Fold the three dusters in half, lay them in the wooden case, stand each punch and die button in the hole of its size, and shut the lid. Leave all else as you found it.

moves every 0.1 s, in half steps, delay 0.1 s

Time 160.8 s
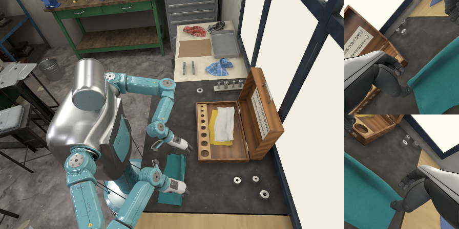C550 R478736329488599501598512485041t515518624i521575625m504575625e422676268 L485736378501600500401501515042t515482624i521425625m504424626e471690455

L499500498
R501504497 L498504494
R500508493501498502500 L496510491499498503500
R501514490501496502500 L492514488499496503500
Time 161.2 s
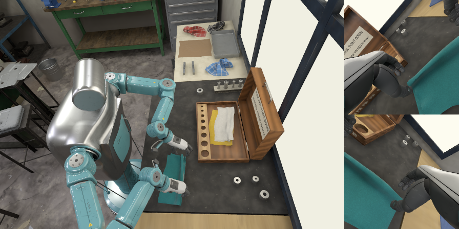C550 R478736328488599501598512485041t515518624i521575625m504575625e422676268 L485736378501600500401501515042t515482624i521425625m504424626e471690454

R501520490503496501500 L492518488
R500526493 L495524492500496500500
R501528497500498500500 L498526497
R500528500 L499524498
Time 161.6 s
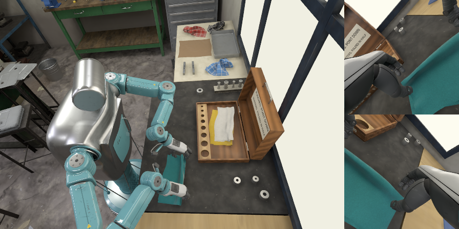C550 R478740327488599502598513488041t515518624i521575625m504575625e420677267 L483739376500600500401500512042t515482624i521425625m504424626e470693452

R500526500 L500520500
R499520498 L500516500
R499514498 L500512500
hold
